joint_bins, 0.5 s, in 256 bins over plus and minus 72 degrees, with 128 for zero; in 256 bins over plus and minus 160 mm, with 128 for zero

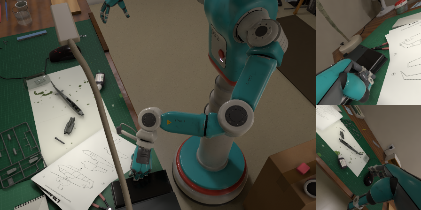R joints 95 70 -64 122 -107 87 -130, 359 -199 952, 0 0 -100, 100 0 0, 63, tips 10 -8 81, 14 69 82, 3 70 83, -8 70 80, -19 69 68. L joints 59 41 -61 81 17 -82 118, 467 247 764, 37 -6 -93, -30 -95 -5, 0, tips 14 -29 53, 11 -31 82, 4 -29 49, -7 -26 44, -15 -26 39. Torso joints 261. Camera 521 600 1440, -23 -62 -75, -93 36 -1

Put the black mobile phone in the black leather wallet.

128 128 128 128 128 128 128 255 128 128 128 128 128 128 128 128 128 128 128 128 128 128 128 127 130 129 130 128 128 128 0 128 128 128 128 128 128 128 128 128 128 128 128 128 128 128 128
